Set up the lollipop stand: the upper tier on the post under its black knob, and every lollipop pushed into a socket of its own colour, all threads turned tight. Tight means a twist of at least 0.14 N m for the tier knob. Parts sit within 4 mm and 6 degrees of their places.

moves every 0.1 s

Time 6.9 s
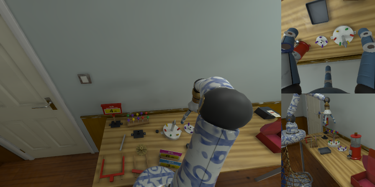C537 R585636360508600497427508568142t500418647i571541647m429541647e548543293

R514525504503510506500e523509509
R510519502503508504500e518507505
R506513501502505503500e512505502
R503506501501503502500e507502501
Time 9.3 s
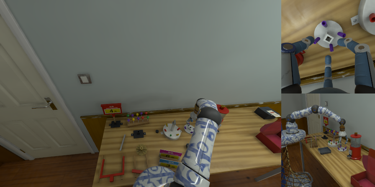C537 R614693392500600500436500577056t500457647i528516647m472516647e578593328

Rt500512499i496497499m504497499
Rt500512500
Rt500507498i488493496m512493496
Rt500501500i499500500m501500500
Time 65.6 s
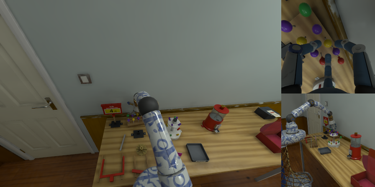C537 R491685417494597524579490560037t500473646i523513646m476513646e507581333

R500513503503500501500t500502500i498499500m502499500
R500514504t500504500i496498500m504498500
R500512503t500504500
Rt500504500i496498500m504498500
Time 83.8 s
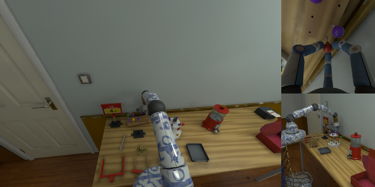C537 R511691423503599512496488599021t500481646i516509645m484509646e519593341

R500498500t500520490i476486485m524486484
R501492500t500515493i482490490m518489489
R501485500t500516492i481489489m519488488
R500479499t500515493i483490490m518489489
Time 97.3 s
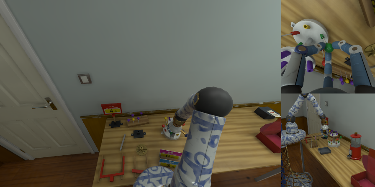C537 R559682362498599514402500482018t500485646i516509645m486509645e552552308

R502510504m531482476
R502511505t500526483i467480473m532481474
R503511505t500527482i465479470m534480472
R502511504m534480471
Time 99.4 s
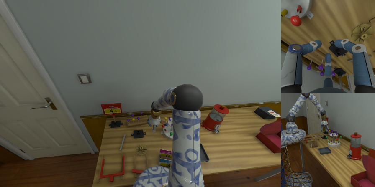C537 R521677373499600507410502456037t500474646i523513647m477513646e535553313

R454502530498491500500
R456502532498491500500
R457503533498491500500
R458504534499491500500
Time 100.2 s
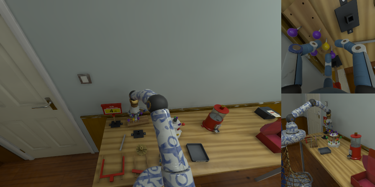C537 R484681401499600498426498433037t500474646i524513647m477513646e518579335

R481511516500494500500
R491507508
hold
hold
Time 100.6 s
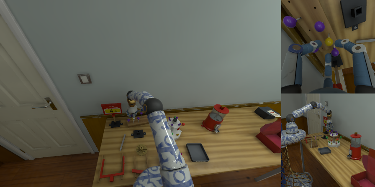C537 R480684404499600498428498430037t500474646i524513647m477513646e514587338

hold
R500500500
hold
R500503499500502500500
R501506498500505500500
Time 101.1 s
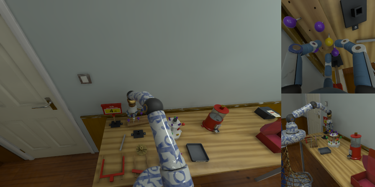C537 R480685404499600498427498431037t500474646i524513647m477513646e514587338

R502509498500506500500
R502510498500506500500t500502500i497499499m501499500
R501510498500504500500t500504500i495498499m503498500
R500510499500502500500t500504500i495498500
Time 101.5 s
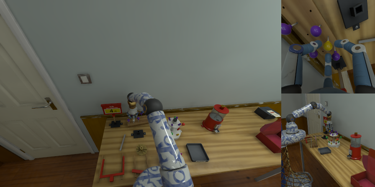C537 R481689403499600498422498437034t500475646i521512646m478513646e514588338

R500507499t500504500i496498500m503498500
Rt500504500i497498500m503498500
Rt500504500i497498500m503498500
Rm503498500
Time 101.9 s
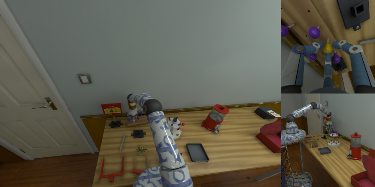C537 R481691403499600498422498438024t500481646i517510646m482511646e513589339

Rt500507497i491495496m509495496
R500498500t500515492i480488488m520489489
R500492500t500520489i475485483m525486484
R500485501t500517491i478487486m522487486
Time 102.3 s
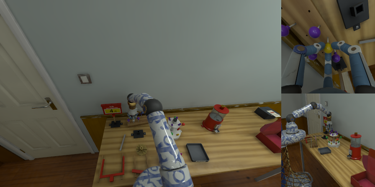C537 R481689403499600498422498438018t500483645i514508645m485509645e514588338

R500480500t500516492i480488487m520488487
R499477500t500515492i481489488m519489488
R500480500t500514493i482490489m518490489
R500484500
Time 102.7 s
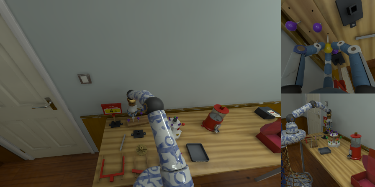C537 R481680403499600498422498438018t500483645i514508645m485509645e514584337

R500491500t500513494i483490490m517490490
hold
hold
Ri484491490m516491490
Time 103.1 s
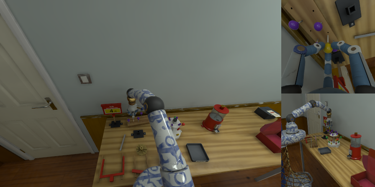C537 R481678403499600498422498438018t500483645i514508645m484509645e514583336

R501498499501501500500
R505489497501504501500
R512480493502508502500
R525477485503513503500
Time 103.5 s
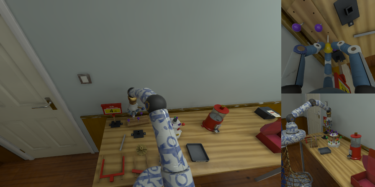C537 R483674401498600500418498443018t500483645i514508645m484509645e517577333

R536478478503515504500
R542481474503516504500
R545485474503516504500
R546489475503515504500
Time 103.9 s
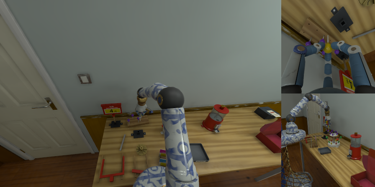C537 R500665392493599507407496464018t500483645i514508645m484509645e528559321

R547491476503515504500
R548493477502515504500
R548495477502515504500
R548495478502515505500
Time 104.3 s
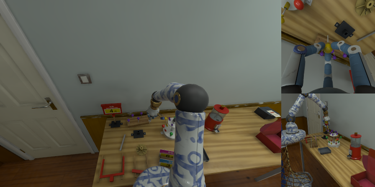C537 R521662382489598514401491487018t500483645i514508645m484509645e538549308

R548495478502515505500
R548496477502514505500
R548496477501514506500
R549497477501515506500
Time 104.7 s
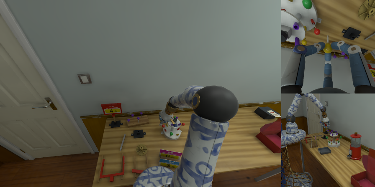C537 R542660372484597521402482509018t500483645i514508645m484509645e547545297

R548498477501515506500
R548501478501514507500
R549506481501515507500
R548513486501515507500
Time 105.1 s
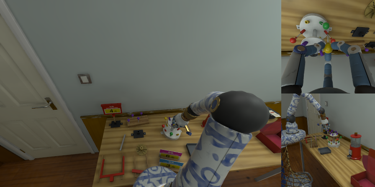C537 R563660363480594527409472530018t500483645i514508645m484509645e555544291

R546520490501515507500
R542529497501515507500e535518510
R535534502501515507500e537523514
R522531505501512506500e530522512
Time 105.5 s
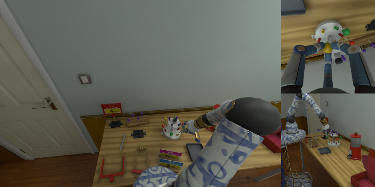C537 R581672361476591534422462549018t500483645i514508645m484509645e570552294

R510524505501508504500
R502513503501504502500
hold
hold
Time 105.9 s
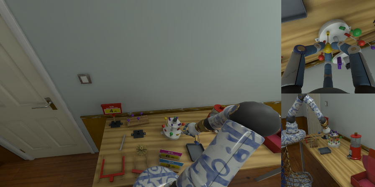C537 R584679363475590537428458554018t500483645i514508645m484509645e576556296

hold
R499503501
R498506502499500499500
R497507503
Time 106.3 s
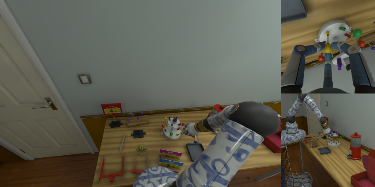C537 R583680363476590536427458555018t500483645i514508645m484509645e576557297

R497507503t500517491i480487487m520488487
R498507503t500526484i470481476m531482476
R498508503t500529481i466480471m534480472
R497510504t500529481m534480471
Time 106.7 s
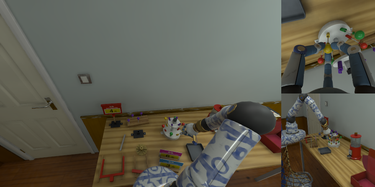C537 R583683364476590536427459555017t500484645i514507645m485508645e578559299

R497511504
R497511504
R497511504
R497508503i466480470
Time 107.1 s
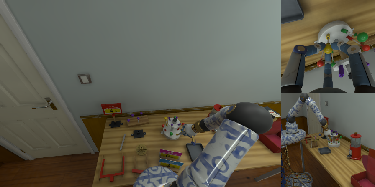C537 R582686366476590536427459555017t500484644i514508645m485508645e579561301

hold
hold
R499504502t500515492i481489488m520489488
R500500500t500501500i499500500m501500500
R502492497t500499500i501500500m499500500
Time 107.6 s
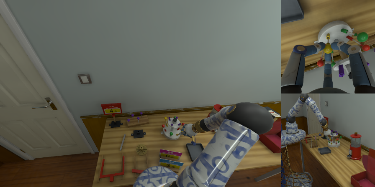C537 R582685365476590536427459555018t500483645i514508645m484509645e579561300

R503484494499501501500t500499500i501500500m499501500
R499473492498503501500t500498500i501501500m499501500
R491467494497506500500t500493501i507504501m495503501
R476467500496508500500t500492501i507505501m494503501
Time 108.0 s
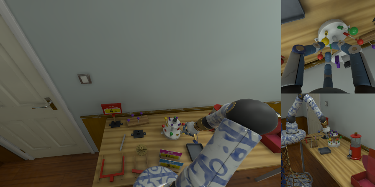C537 R581675363477591535430460559023t500480645i516509645m482510645e571553296

R463471507495509500500i507504501m495503501
R457479515494509500500t500496501
R454487521494509500500
R454493526495510500500m499501500
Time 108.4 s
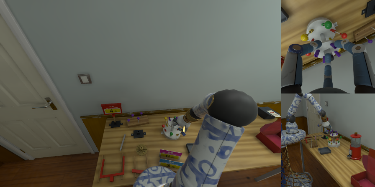C537 R564665368482594529439466572036t500474646i523513646m478513646e554546297

R456497529495510500500
R457501531495509500500
R458503533496509499500
R458505534496510499500
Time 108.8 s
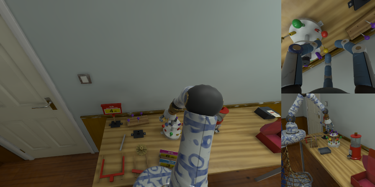C537 R545666381487596524449473582037t500473647i523513646m477513646e541549307

R459506535496510499500
R460507535496510499500
R461507535496510499500e466523526
R461508534497510499500
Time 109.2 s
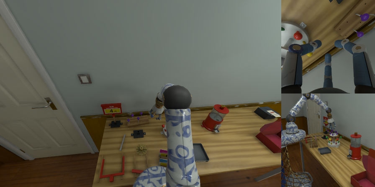C537 R528669396493598518462481590037t500473647i523513646m477513646e527558319

R460510534497510499500
R461512535497510498500
R462514535498510498500
R464517534498510499500
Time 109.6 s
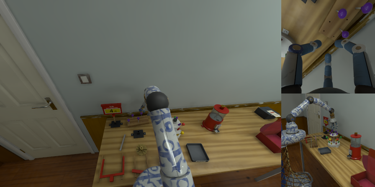C537 R511674411498599513476487596037t500473647i523513646m477513646e514573330

R468520531498510499500
R478521522498508499500
R488520512499506499500
R496512506
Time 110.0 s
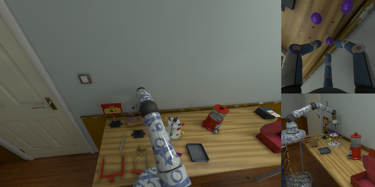C537 R501683421502600509487492599037t500473647i523513646m477513646e508592339

hold
hold
hold
hold
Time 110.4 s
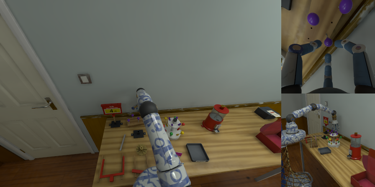C537 R500684421502600509488491599037t500473647i523513646m477513646e508593339

R500507501498500499500
R499514501497500498500t500503500i498499500m502499500
R500515502t500505500i497498500m504498500
R500511501t500505500i497498500
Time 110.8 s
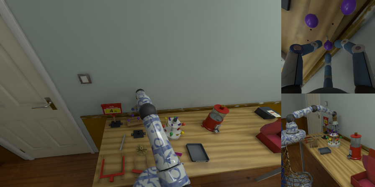C537 R500689421503600506488494599033t500476647i522512646m478512646e508599341

R500506500t500505500i496498500m504498500
R500502500t500504500i496498500m504498500
Rt500503500m504498500
Rt500503499i497498499m503498499
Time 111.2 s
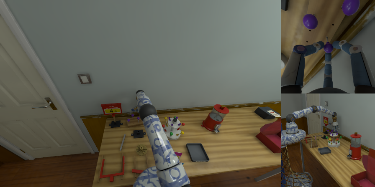C537 R500691422503600507488494599023t500481647i518510646m483510646e508600341

Rt500511495i487492493m513492493
R500498500t500518491i478487487m521488487
R500492500
R500485500i482489489m519489489
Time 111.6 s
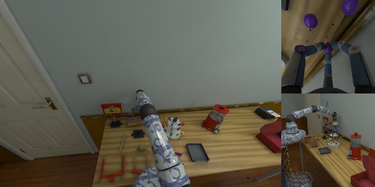C537 R500689422503600507488494599018t500484646i515509645m485509645e508599341

R500480500t500514493i483490490m517490490
R500478500t500513493i485491491m516491491
R500479500t500512494i486492492m515491492
R500484500m514492492
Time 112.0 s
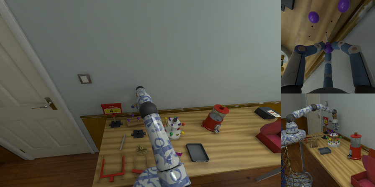C537 R500681422503600507488494599018t500484646i515509645m485509645e509595340

R500491500
Rt500511495i486492493
Ri487492493
R500500500
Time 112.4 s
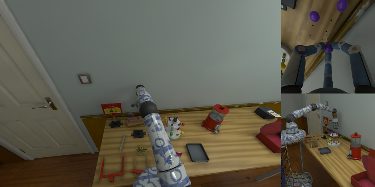C537 R500678422503600507488494599018t500484646i515509645m485509645e509594339

R501499499
R509494496499500498500i487493493m513492493
R518488492498500497500t500510495
R528482486497500496500
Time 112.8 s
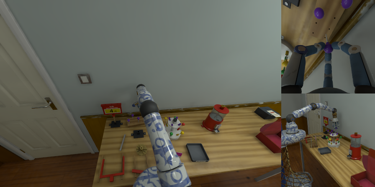C537 R504676420506600505487495599018t500484646i515509645m485509645e510591338

R536478483496500495500m512493493
R539476482495500494500
R539476482495500494500
R540476481495500493500
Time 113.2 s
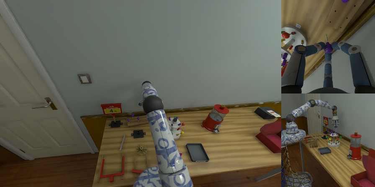C537 R520666413513599500487502599019t500484646i515509645m485509645e513580334

R540476481495500493500t500511495i487492493m513492493
R539477482495500494500
R540478482495501494500
R540480481495501493500e504488492
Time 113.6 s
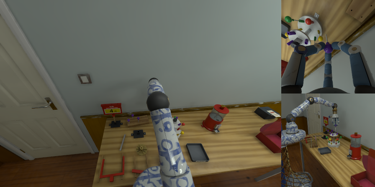C537 R538656404522597493488510599018t500484646i515509645m485509645e518572330

R538483481495500493500
R529490485496500494500
R521498489497500496500
R511500494498500498500
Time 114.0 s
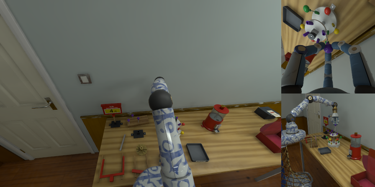C537 R551651398530595488488516598018t500484646i515509645m485509645e519568328

hold
R500500500499500499500
hold
hold
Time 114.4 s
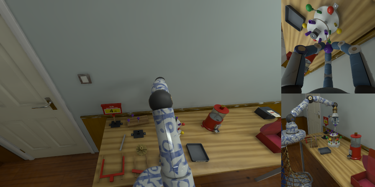C537 R552651397531594487489518598018t500484646i515509645m485509645e519568328

R501503500
R501506500
R502507499
R502507498t500514493i484490490m517490490
